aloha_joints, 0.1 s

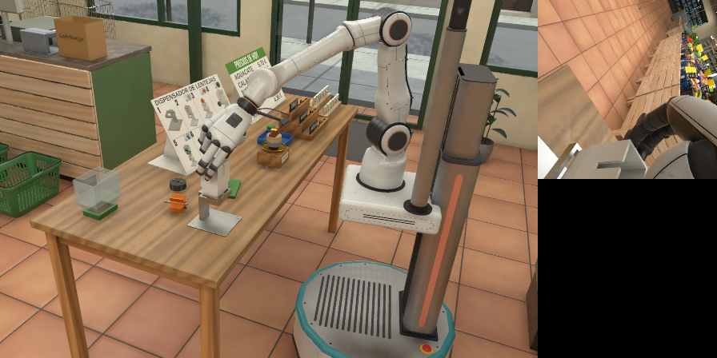R joints -29 3 115 30 27 -96, 565 333 197, 46 -7 -88, 17 99 1, 70, tips 22 19 177, 34 110 178, 9 110 178, -14 61 79, -31 60 72. Torso joints 430. Base. Camera 149 1559 851, 17 -86 -47, -97 -22 4
[-0.514, 0.049, 2.000, 0.526, 0.463, -1.675, 0.51, 0.022, 0.019, 0.177, 0.034, 0.110, 0.178, 0.009, 0.110, 0.178, -0.014, 0.061, 0.079, -0.031, 0.060, 0.072, 0.430, 0.000, 0.000, 0.000]

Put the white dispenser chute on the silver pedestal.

[-0.514, 0.057, 2.005, 0.546, 0.452, -1.690, 0.41, 0.023, 0.046, 0.173, 0.032, 0.096, 0.176, 0.009, 0.097, 0.175, -0.014, 0.062, 0.079, -0.031, 0.060, 0.072, 0.430, 0.000, 0.000, 0.000]
